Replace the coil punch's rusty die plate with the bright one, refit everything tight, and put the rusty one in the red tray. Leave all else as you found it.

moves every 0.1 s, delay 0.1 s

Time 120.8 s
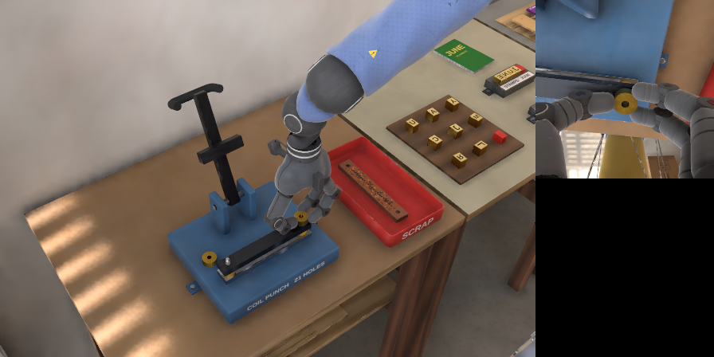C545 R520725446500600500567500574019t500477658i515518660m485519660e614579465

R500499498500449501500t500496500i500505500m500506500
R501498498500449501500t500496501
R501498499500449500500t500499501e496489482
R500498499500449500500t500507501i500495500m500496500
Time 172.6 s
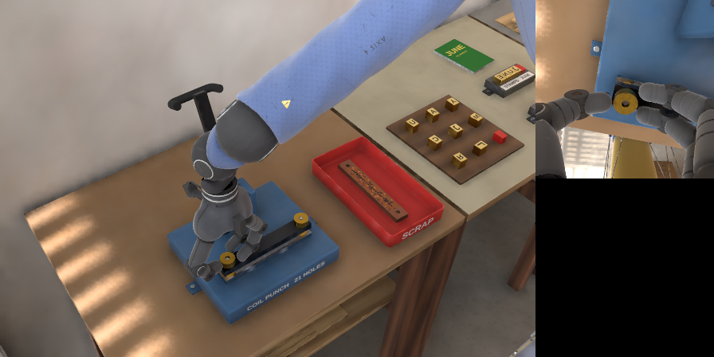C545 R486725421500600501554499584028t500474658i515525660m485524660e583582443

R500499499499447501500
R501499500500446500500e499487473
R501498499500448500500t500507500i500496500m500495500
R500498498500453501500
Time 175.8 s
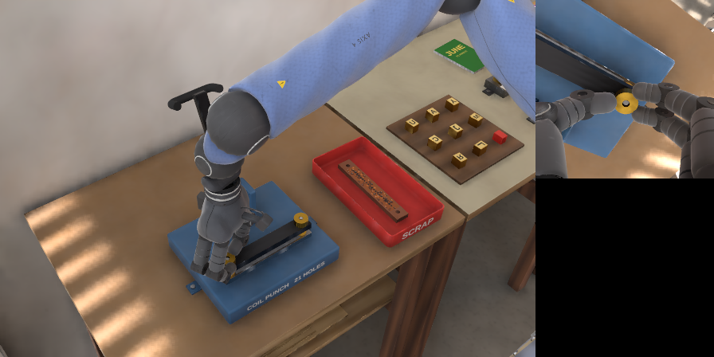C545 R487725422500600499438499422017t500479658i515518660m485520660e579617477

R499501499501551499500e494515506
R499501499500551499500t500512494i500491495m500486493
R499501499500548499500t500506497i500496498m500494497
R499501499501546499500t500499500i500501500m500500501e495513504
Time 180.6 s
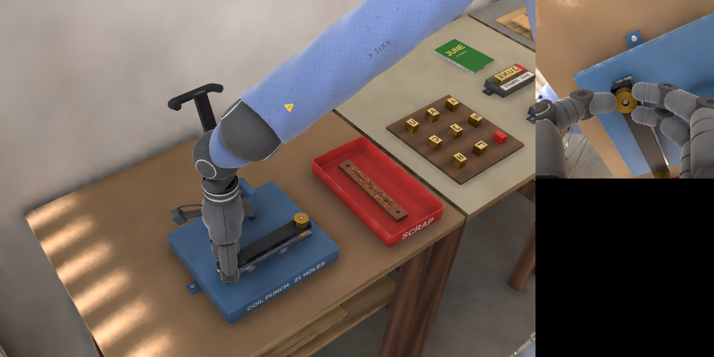C545 R486725421499600500504500600016t500479658i515517659m485519660e584582444

R500500499500553499500t500514492i500489495m500486493
R500500499500552500500t500513493i500490495e497518523
R500501499500552500500m500487493
R500501499500552499500
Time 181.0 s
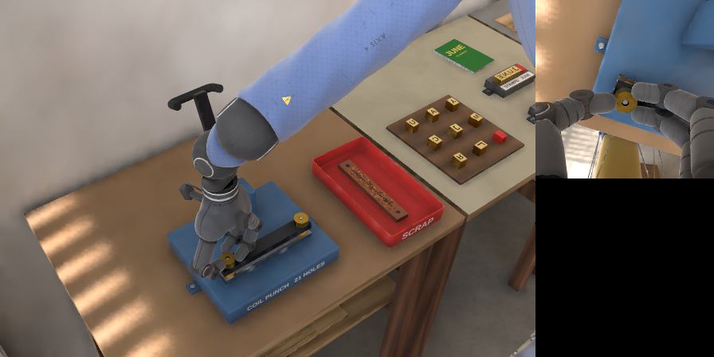C545 R486725421500600500573500568016t500479658i515517659m485519660e583589453

R500501499500552499500t500512494i500491496m500487494e496520521
R500501499500552500500
R500501499500552500500
R500501499500552500500e496520518
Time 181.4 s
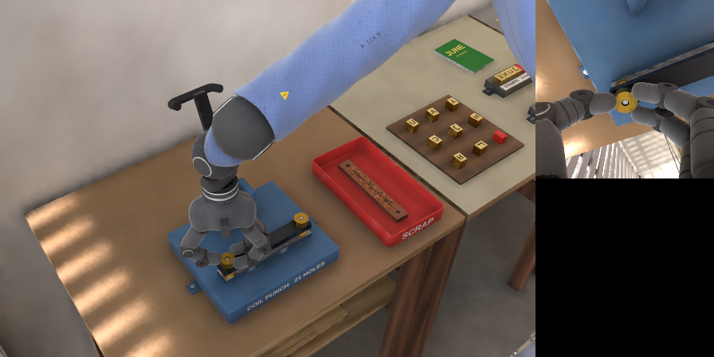C545 R486725422500600500600500497017t500479658i515517659m485519660e582597462

R499501499500551500500
R499501498500551500500
R499501499500550499500e495519514
R499501499500550499500
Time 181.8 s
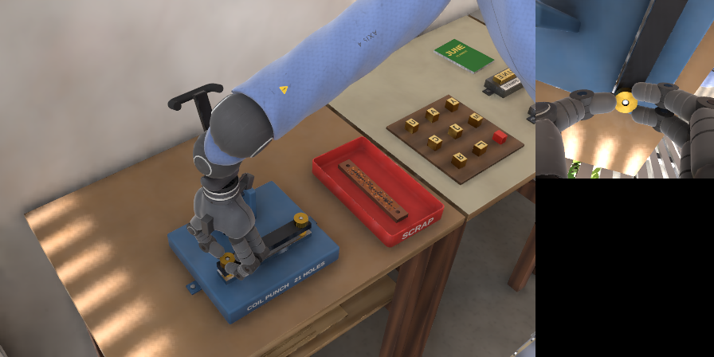C545 R486725422500600500570500429016t500479658i515517659m485519660e581605469

R499501498500550500500
R499501499501550500500e496519512
R499501499501550499500t500511494
R499502499500550499500e495517509
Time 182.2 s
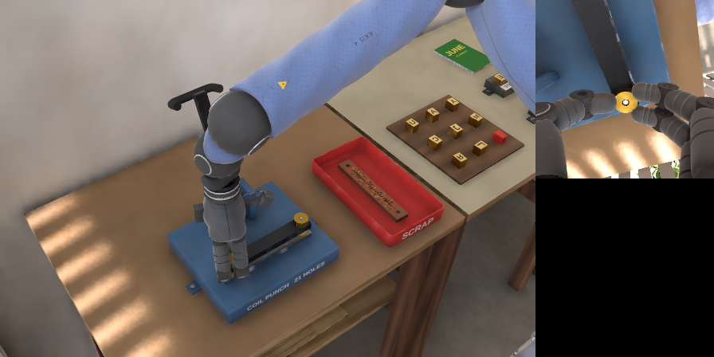C545 R486724422500600500504500400016t500479658i515517659m485519661e579612474

R499502499500550500500m500488494
R499502499501551500500
R499502499501551499500e495517508
R499502499500550499500
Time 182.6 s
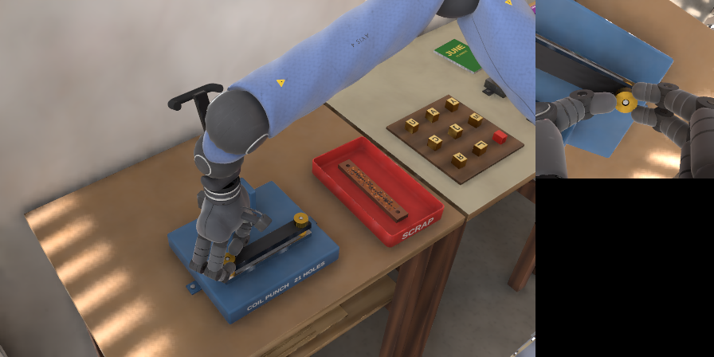C545 R486725421500600500434500425016t500479658i515517659m485519660e578619478

R499502499500550499500
R500502499500550499500t500509496i500493497m500490495e496513505
R500502499501547499500t500504499i500497499m500496499e500496497
R500502499501544499500t500499500i500501500m500501500e500496497
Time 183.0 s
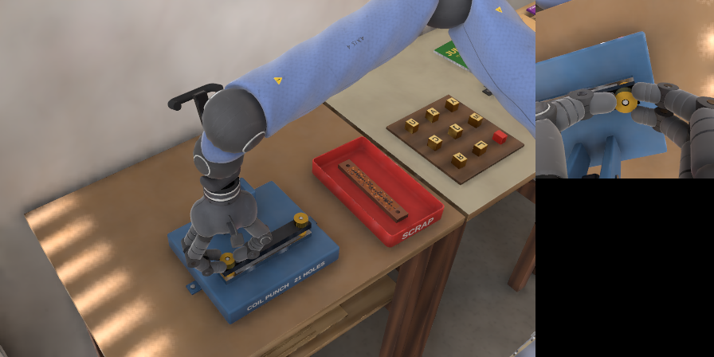C545 R486725421500600500401500489016t500479658i515517659m485519660e577622479

R500502499500534500500t500498500i500502500m500502500
R500501500500501500500t500496500i500504500m500504500
R500500500500468500500t500496500i500505500m500505500e501490494
R500499498500452500500t500496500
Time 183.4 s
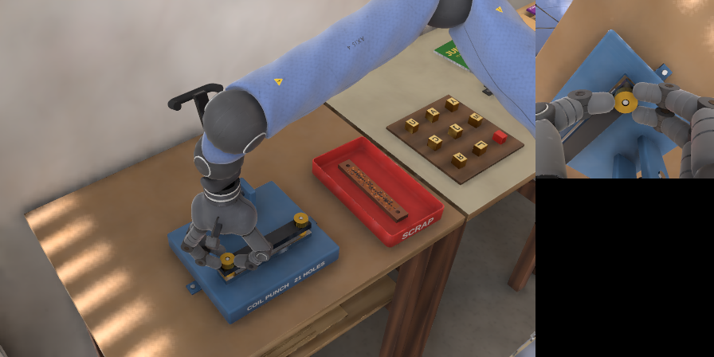C545 R486725422500600500401500512022t500476658i515519659m485521660e578621478

R500498498500449501500
R500499499500449501500t500499500i500503500e503485492
R500499500500450500500t500501501
R499499499500450500500i500502501
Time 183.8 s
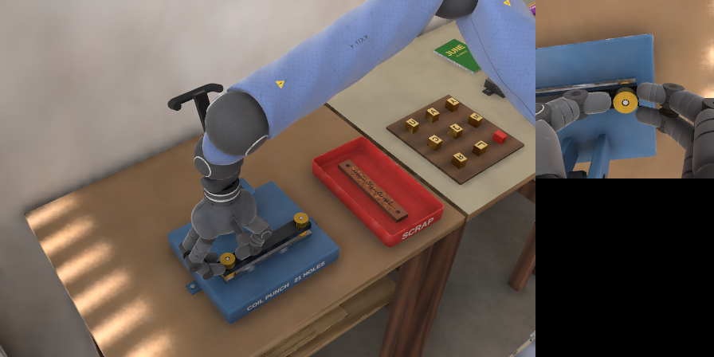C545 R487725422500600500419500441028t500473658i515523659m485524660e579614475

R499499499500450500500e503485491
R499499499500450501500
R500498499500450501500e503484489
R500498499500450500500
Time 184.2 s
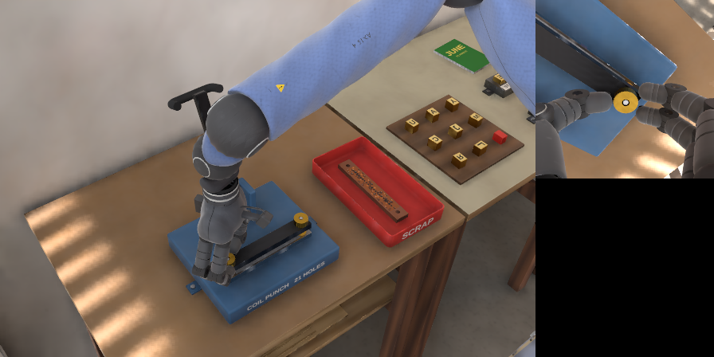C545 R486725422500600500481500402028t500474659i515525660m485524660e580607470

R499498499500451500500
R499499499500453501500e501493494
R500500499500456501500
R500499499500456500500
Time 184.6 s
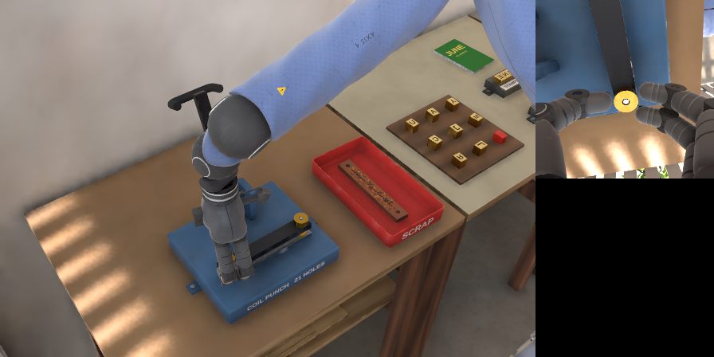C545 R486725422500600500550500413028t500474659i515525660m485524660e581602466

R500498499500452500500e501485485
R500498498500449501500
R500499498500448501500e502483483
R500499499500448500500
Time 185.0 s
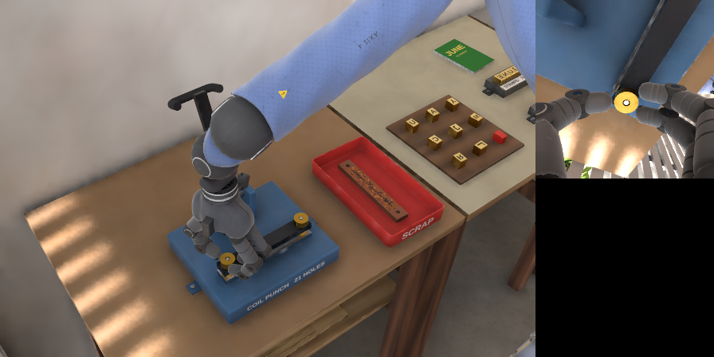C545 R486725421500600500595500468028t500474659i515525660m485524660e582595459

R500499499500448500500
R500499499500448501500e502484481
R500499499500448501500
R500498498500448501500
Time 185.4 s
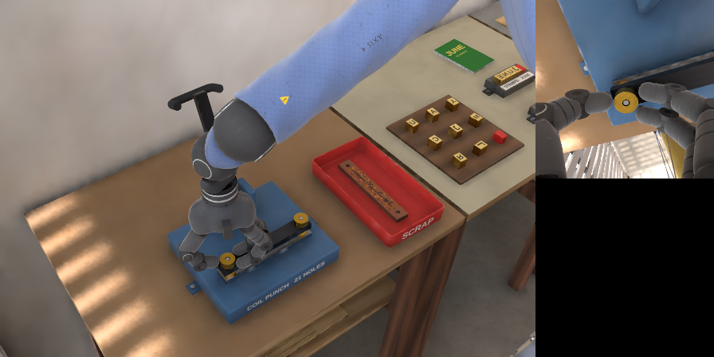C545 R486725422500600500590500544028t500474659i515525660m485524660e583587450

R500498498499448500500
R501499499500447500500e500486477
R501499499500447501500
R501499498500447501500e500487474
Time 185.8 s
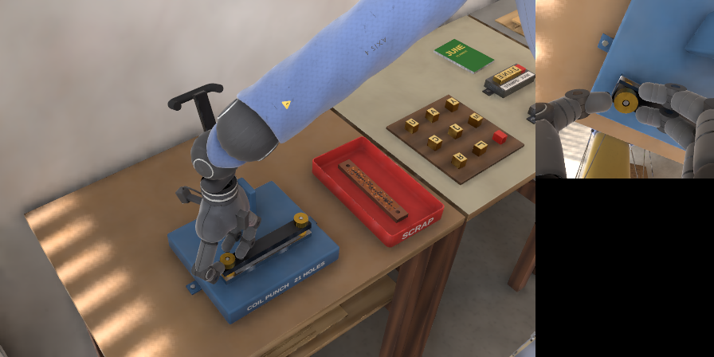C545 R486725421500600500532500595028t500474659i515525660m485524660e583580440

R500498499500447500500t500501500i500499500m500499500
R500498500500449500500t500505500i500495500m500495500
R500498500500454500500
R501499500499459501500t500505500i500495500m500495500e499498496
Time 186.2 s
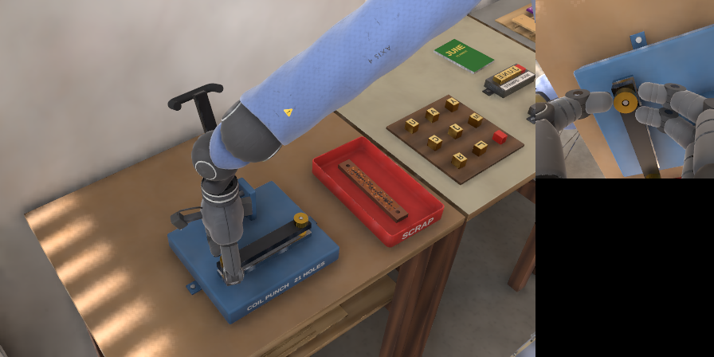C545 R486725421500600500458500591023t500476659i515523660m485522660e583576428

R501499499499487501500t500499500i500495500m500495500e500505514
R500500500500526500500i500495500m500499500
R500500500500548499500t500503497i500498498m500497498
R500499499500553500500t500512493i500493495m500492495
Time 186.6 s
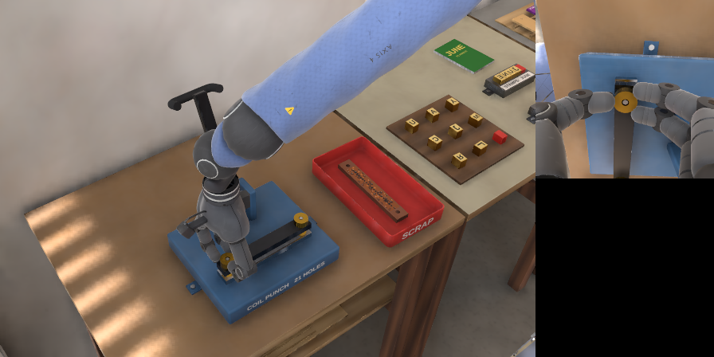C545 R486725421500600500460500592019t500476659i515517660m485519661e584579436

R500499499501553500500t500519489i500488493m500486492
R500499499500553499500t500520488i500486493m500485492
R499499499500552499500t500520489i500485493m500483492e497517524
R499499499500552500500i500484492m500483491
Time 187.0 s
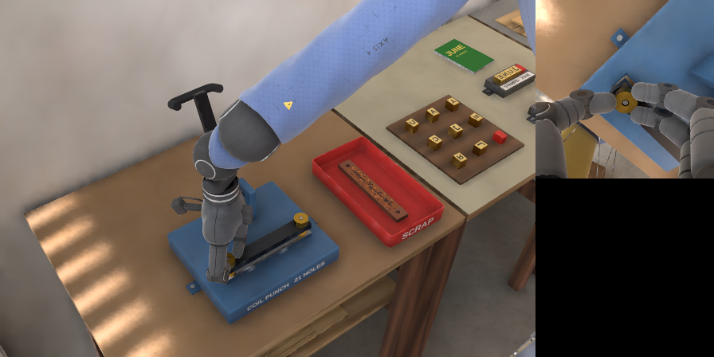C545 R486725421500600500536500593016t500479658i515517659m485518660e583585447

R500499499500552500500
R500500499500552500500m500482490e497519522
R500500499500552499500
R500500499500553500500
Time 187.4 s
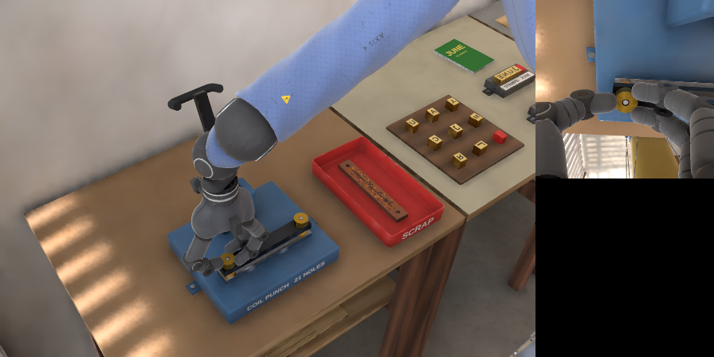C545 R486725421500600501591500541015t500480658i515517660m485518660e582592456

R500500499500553500500e497520521
R500500499500552500500
R500500499500551500500e497519518
R500500499500550500500
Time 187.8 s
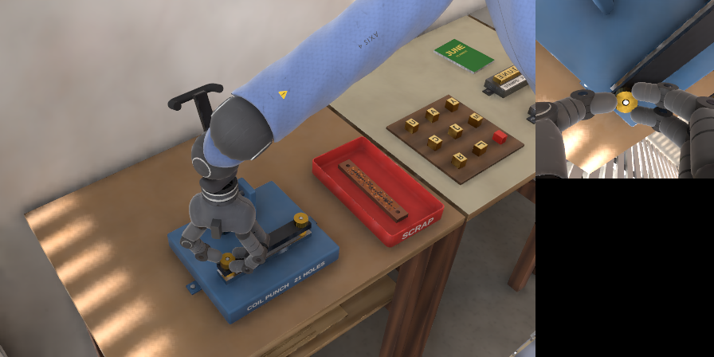C545 R486725422500600500594500465015t500480658i515517660m485518660e581600464

R500500499500550500500
R500500499500550500500e497519515
R500500499500550500500
R500500499501550500500
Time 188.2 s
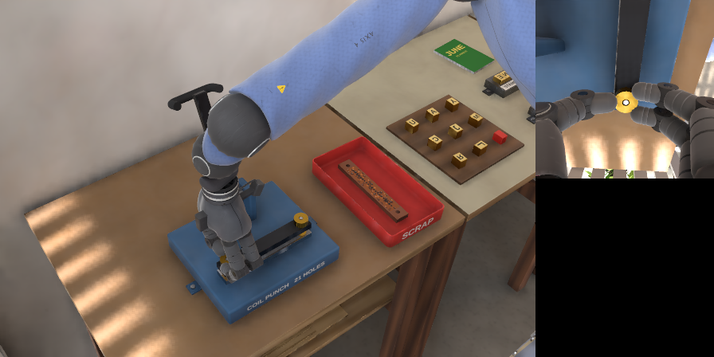C545 R486725422500600500545500411015t500480658i515517660m485518660e580608471

R500500499501550500500e496517511
R500500498500550500500
R500500499500550500500e496517509
R500500499500551499500
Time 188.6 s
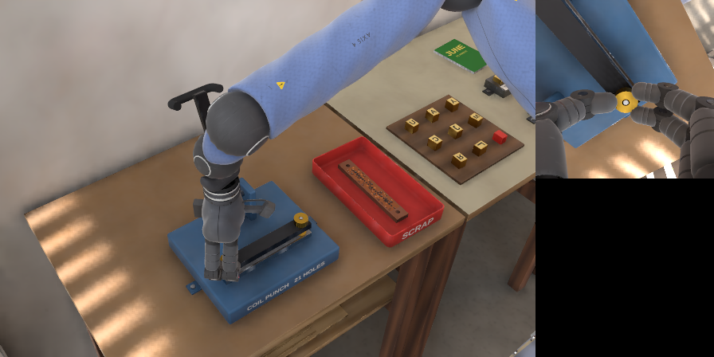C545 R486725422500600499472499404015t500480658i515517660m485518660e579615476

R499500499501551499500
R499501499501550499500e494515506
R499501499501550499500
R499501499501551499500t500518489m500482489
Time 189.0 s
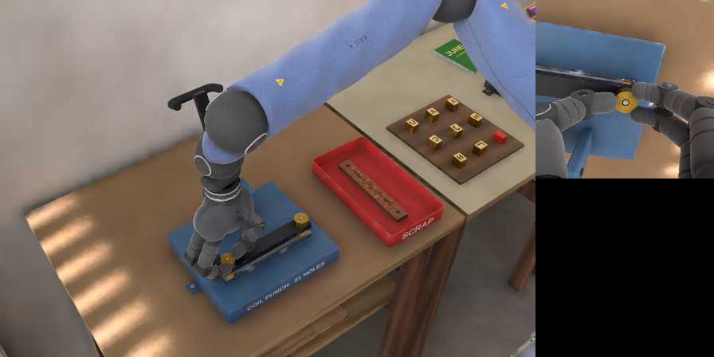C545 R487725421500600500415499448015t500480659i515516660m485518660e578621479

R499501499500549499500e497507502
R499501500500546499500i500486492m500481489e500494496
R499501501501544499500
R500500502501531499500i500490493m500479488e499504501
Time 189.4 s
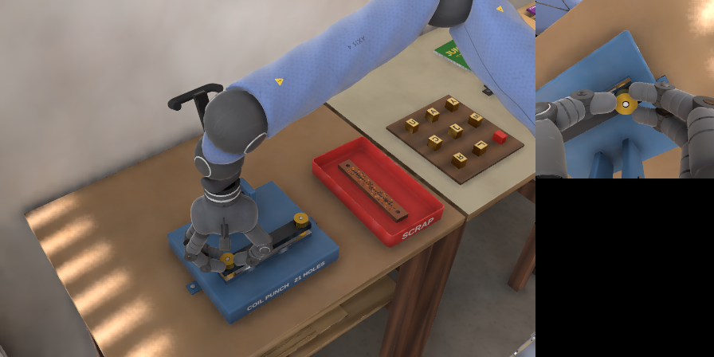C545 R486725421500600500401500514014t500480658i515512659m485520660e577622479

Rt500518490i500494496
R501500502
Ri500496498
Rt500515492i500497498m500481489
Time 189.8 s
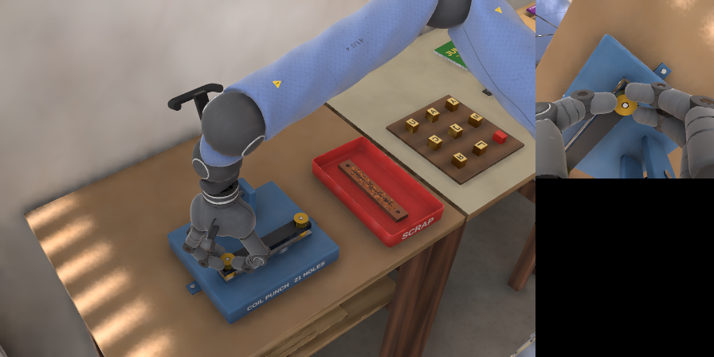C545 R486725420500600500405500532013t500480658i515510657m485521661e577623479

Rt500506497i500499499m500492496e502497500
R501498503t500499500i500501500m500500501e504491498
R501490503t500498500i500502500m500502500e507481493
R501480503500501500500t500497500i500503500m500503500e511470488
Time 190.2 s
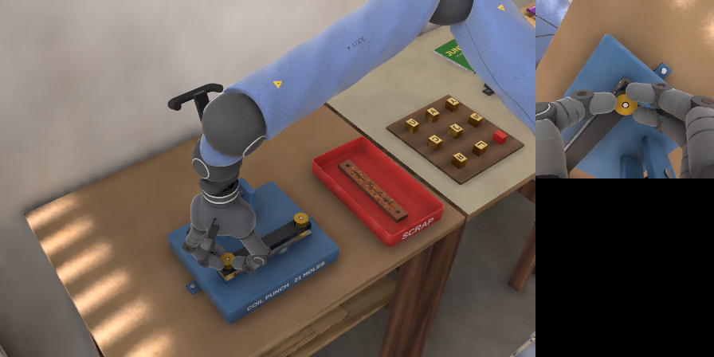C545 R486724420500600500405500532015t500478658i515511658m485521661e578618477

R504468501500497500500t500496500i500504499m500505499e517456481
R509460497500491500500t500491501i500514501m500509500e521453480
R518458491500479500500t500486503i500523506m500516506e525459484
R527456487500467500500t500484511i500529519m500517515e531463489
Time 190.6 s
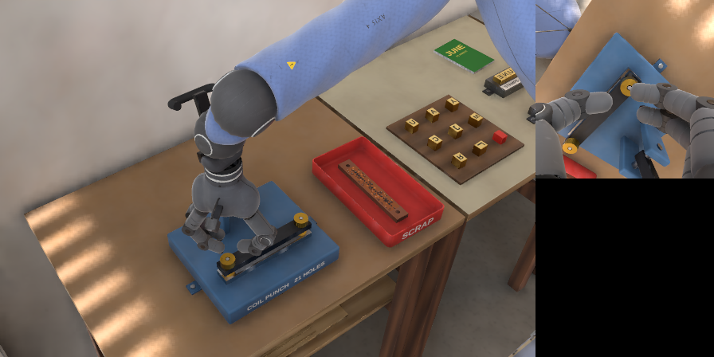C545 R490709420500600501402500518034t500470659i515522659m485530662e587600469

R532457485499461500500t500483516m500512513e534465491
R531459485499462500500e533467490
R524468488500470500500i500504504m500504504
R516478491500479499500
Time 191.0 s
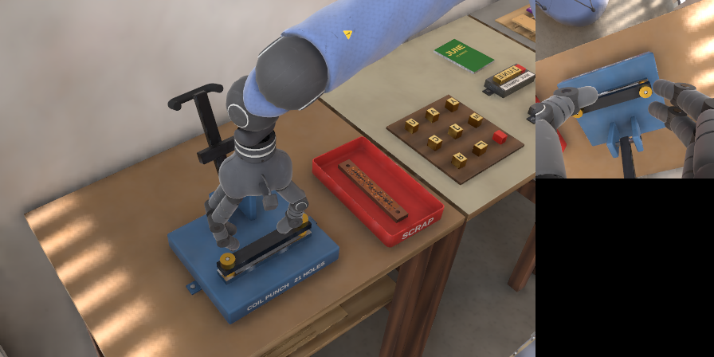C545 R503693414499600500406499466068t500453675i515544676m485543675e601586465

R508489495500489499500
R502496497499496499500m500501500
hold
R500499499
